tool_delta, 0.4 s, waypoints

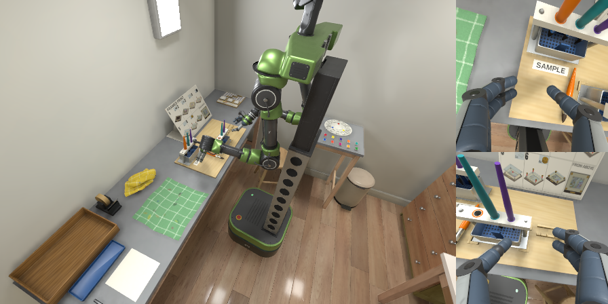R 89 951 1264, -67 69 28, 22 -18 96, 66, tips 0 -42 146, 12 41 146, -12 41 147. L -127 973 968, -30 94 18, 29 -9 95, 48, tips 0 33 146, 12 -32 147, -12 -32 147. Base. Camera 1906, 3 69 72, 100 -4 0

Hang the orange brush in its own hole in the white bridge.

R497535496491461498501t500499500i500500500m500501500 L464594505483510511482t500486497i500511498m500511498 B500500500
